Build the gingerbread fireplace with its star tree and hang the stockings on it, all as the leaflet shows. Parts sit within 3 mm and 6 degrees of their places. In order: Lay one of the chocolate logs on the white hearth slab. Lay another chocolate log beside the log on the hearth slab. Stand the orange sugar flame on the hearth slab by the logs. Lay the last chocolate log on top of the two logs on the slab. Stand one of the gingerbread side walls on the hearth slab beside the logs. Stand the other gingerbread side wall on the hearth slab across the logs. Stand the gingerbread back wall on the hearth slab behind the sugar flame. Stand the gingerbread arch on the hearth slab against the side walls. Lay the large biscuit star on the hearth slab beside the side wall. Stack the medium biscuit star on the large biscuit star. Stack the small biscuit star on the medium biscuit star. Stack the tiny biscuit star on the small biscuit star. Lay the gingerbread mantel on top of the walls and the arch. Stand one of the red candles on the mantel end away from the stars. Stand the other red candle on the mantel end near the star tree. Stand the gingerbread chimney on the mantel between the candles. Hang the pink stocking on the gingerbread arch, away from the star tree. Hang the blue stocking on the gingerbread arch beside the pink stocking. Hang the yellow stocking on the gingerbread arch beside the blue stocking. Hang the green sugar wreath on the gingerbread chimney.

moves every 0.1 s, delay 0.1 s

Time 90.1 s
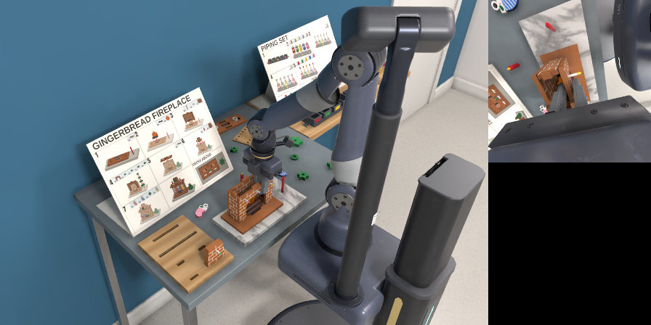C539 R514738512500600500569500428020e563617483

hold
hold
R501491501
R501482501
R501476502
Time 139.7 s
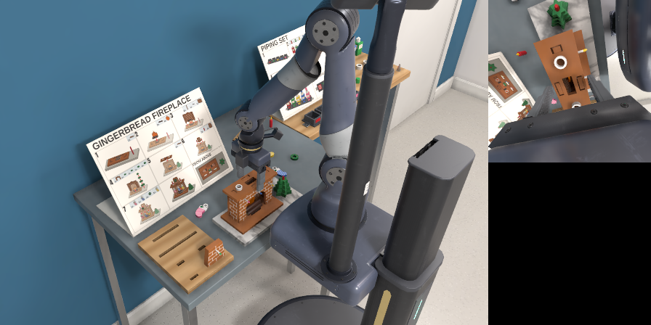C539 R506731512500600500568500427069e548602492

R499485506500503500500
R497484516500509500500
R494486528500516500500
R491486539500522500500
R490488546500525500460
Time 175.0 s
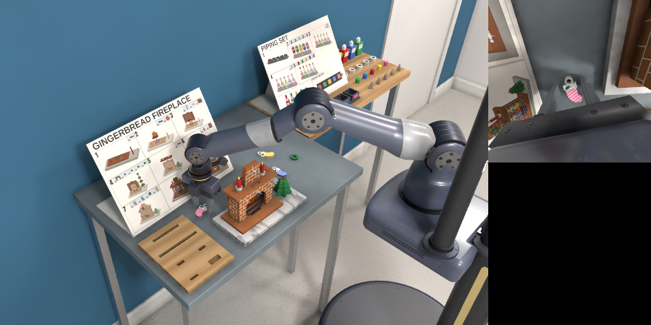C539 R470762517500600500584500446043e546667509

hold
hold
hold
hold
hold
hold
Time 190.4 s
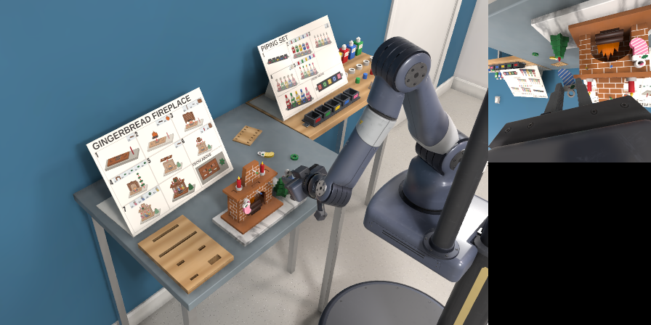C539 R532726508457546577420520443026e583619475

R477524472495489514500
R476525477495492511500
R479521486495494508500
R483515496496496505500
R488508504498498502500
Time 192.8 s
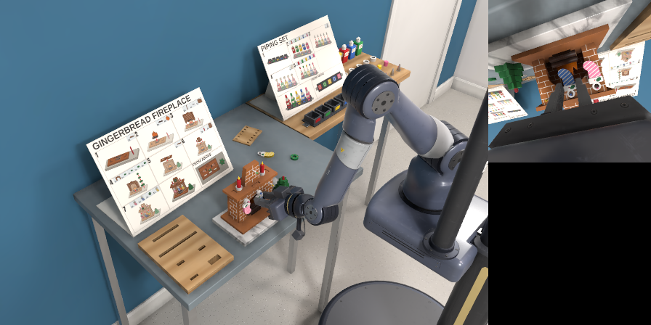C539 R512739505438542566427500431026e569632474

hold
hold
hold
R501500500500500501510
hold
R501499501500500500500
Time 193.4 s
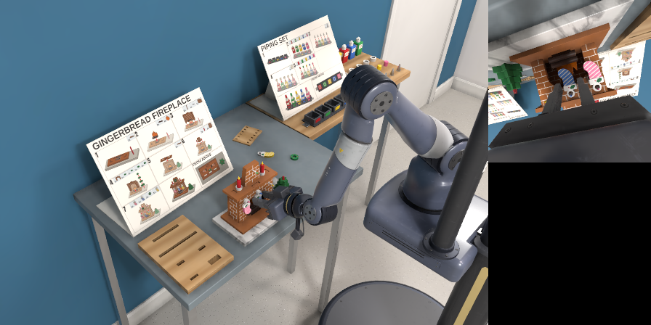C539 R512739505437542566428500431036e569632474

R501499501
hold
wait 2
R505496496
R509491492499501501500
R509483494497504503500
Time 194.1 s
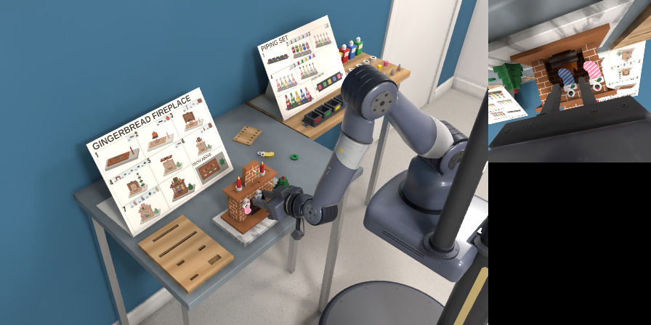C539 R513738505437542566427500431036e569632474

R505476500495507505500
R500467505492510508500
R498459508488513510507
R498454510486515512500
R498455512485517513500
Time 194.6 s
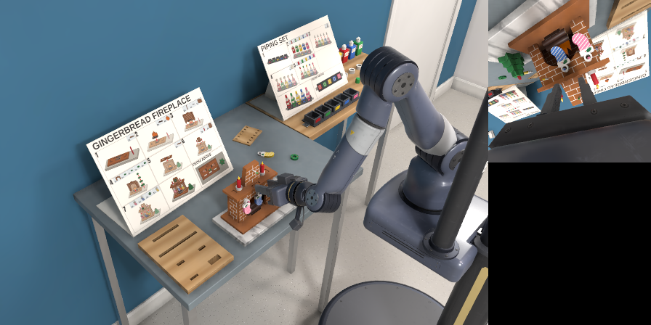C539 R514723505443543570419483444038e580621477

R498463517484519512500
R500475522483520509500
R502491530483523506500
R504505537483526504500
R505517541484527502500
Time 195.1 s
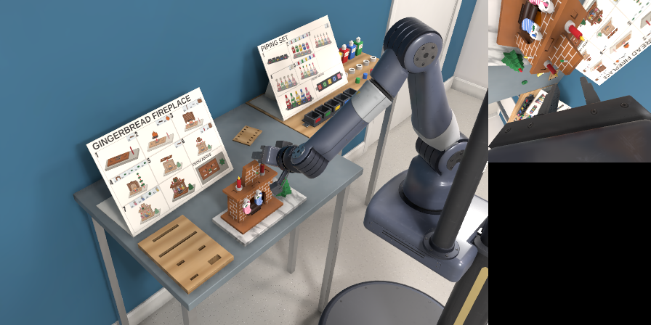C539 R514708515460556573412456485043e591611488

R506525543484528501500
R507528544483529501500
R507528543483528503500
R506528543483529504500
R506528542483529504500
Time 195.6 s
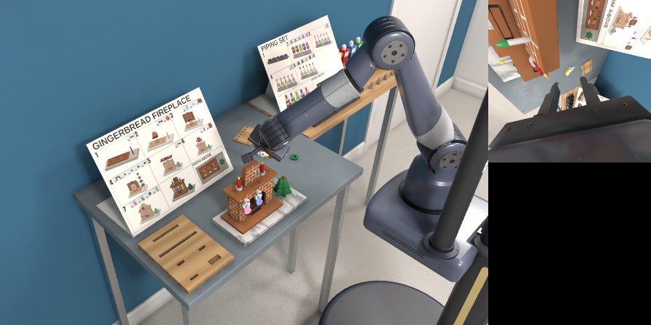C539 R517720538494577564422457545043e581616500

R505527541483529505500
R504527540484528507500
R503527540484528508500
R503526540484528509500
R502525540485527509500
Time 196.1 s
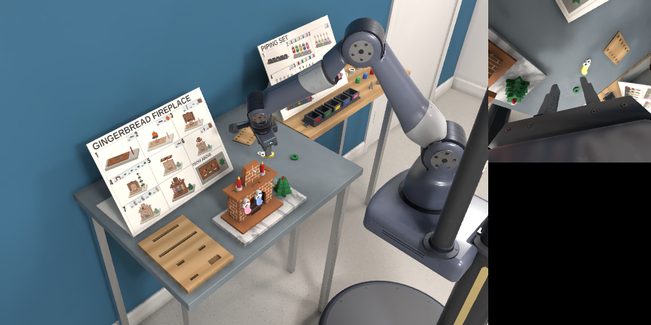C539 R519736560512593533464473589043e573626520

R501525539486525510500
R501523536488523510500
R501518530490519508500
R500513521493514506500
R500508514495509505500
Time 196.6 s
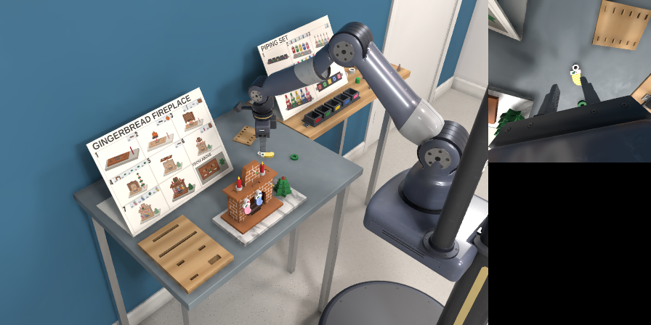C539 R520750582503600503514496599043e572639543

R501503507498504503500
hold
R501500499500500500500
hold
R501500499
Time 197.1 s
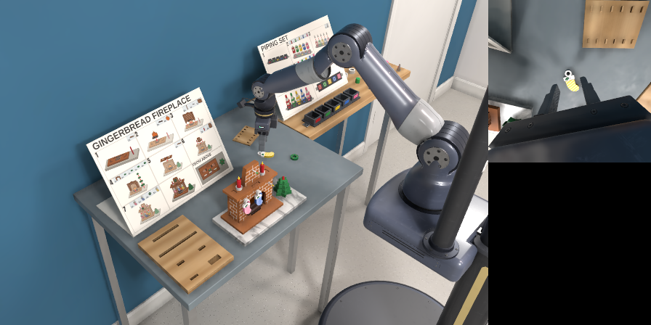C539 R519752584500600500520500598043e573640545

R501505498
R502512498500501500500
R502518499
R501519500
R501515499
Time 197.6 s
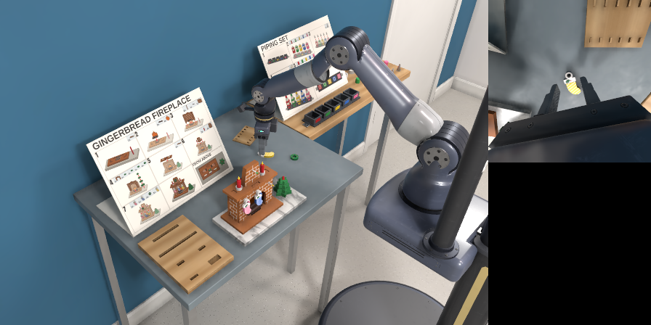C539 R520758584500600500520500598043e570644546

R501510499
R501505499
R501501500
hold
R501499500500500500479
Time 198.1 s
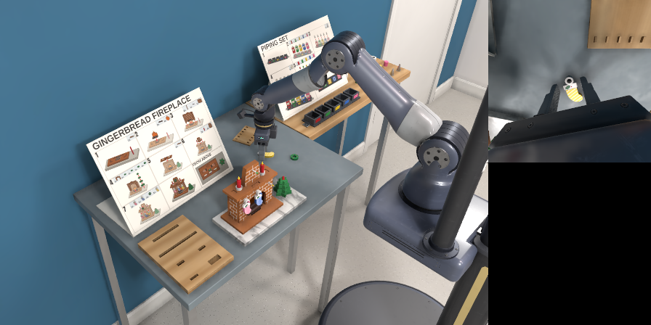C539 R520762584500600500520500598043e570646547

hold
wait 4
R501499500500500500495
hold
hold
hold
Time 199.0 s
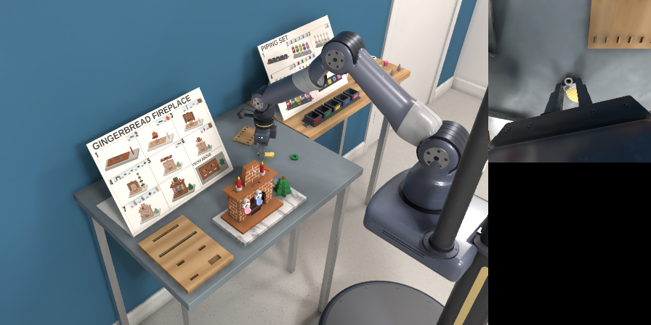C539 R520762584500600500520500598026e569646547

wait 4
R501499499
hold
hold
hold
R503491499500499500500
R505481497501496499500
R513472493502488496500
R520468488504479493500
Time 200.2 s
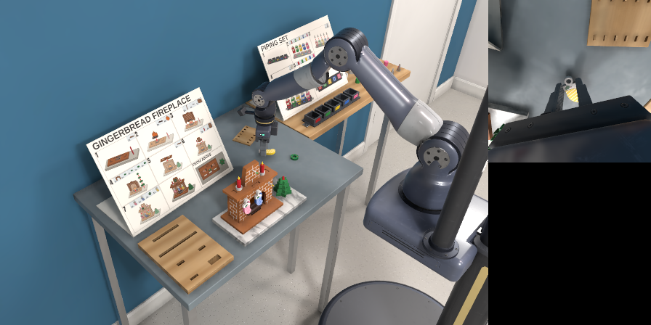C539 R522755582503600502512498599026e572640544

R525464485505473491500
R528462483505469490500
R527466483504468488500
R523472484504469487500
R519479485504468486500
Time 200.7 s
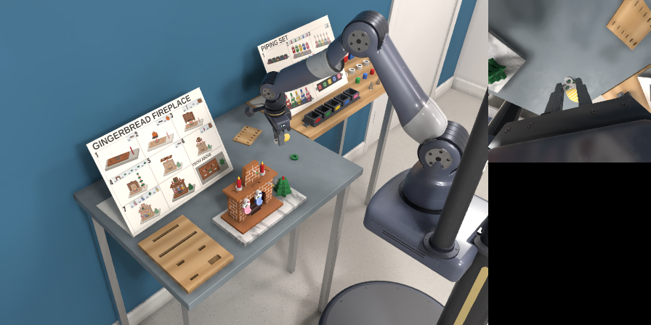C539 R535737573517597516457493590026e580624532

R517484485503468485500
R515490486502468483500
R513493487502468483500
R512494487502469482500
R512494487502470481500
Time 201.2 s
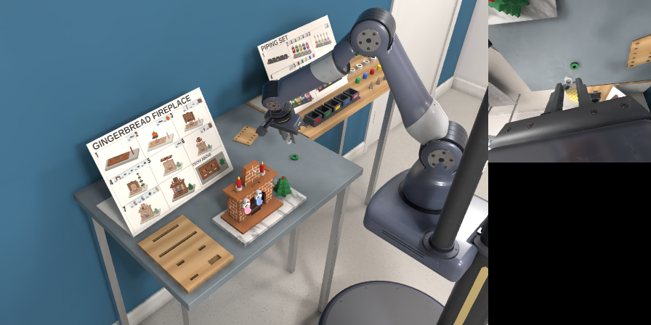C539 R541732566530590533416508554026e580621524

R512495487501470480500
R511494488501470480500
R510494488501470479500
R510494488502471479500
R508495487502472478500
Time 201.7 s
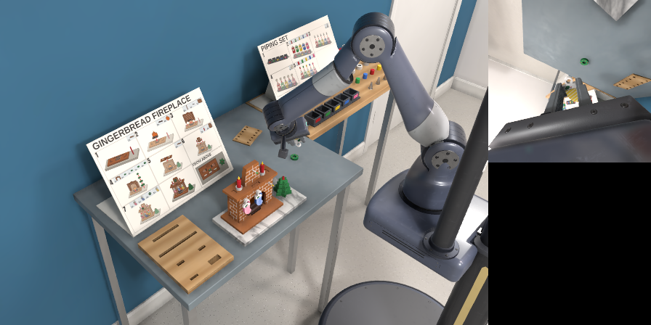C539 R547729559537575554410543502026e578620515

R506496487502473477500
R505497487502473477500
R504496488503473476500
R502496487503473476500
R500497486504475476500
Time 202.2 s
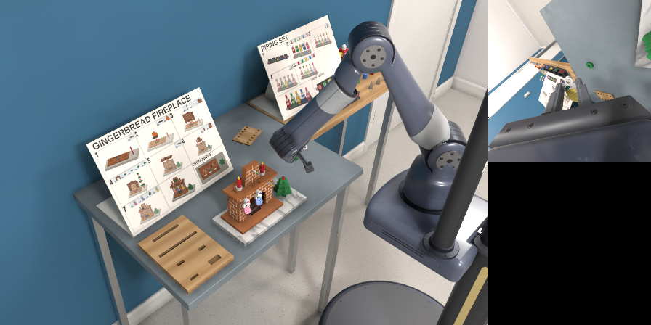C539 R549727551531555577451579463026e574622503

R499498486505475475500
R498499486506475475500
R496499485506475475500
R495500484507476474500
R495500484508476474500
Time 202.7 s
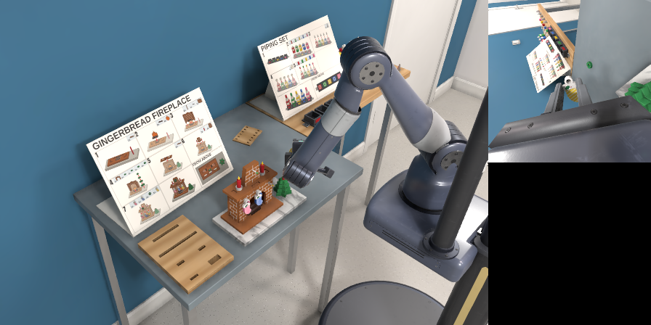C539 R546726543513535593513592463026e569627492

R494500484509477475500
R494500484510478474500
R493500483511478474500
R493501482512478474500
R493501481513479475500
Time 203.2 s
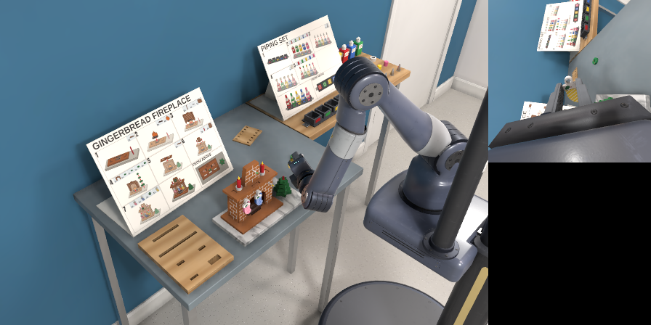C539 R543727535488519597561579492026e566632483

R492501481515479475500
R493501480516479475500
R491503477516479476500
R488507473517479477500
R485512469517480480500
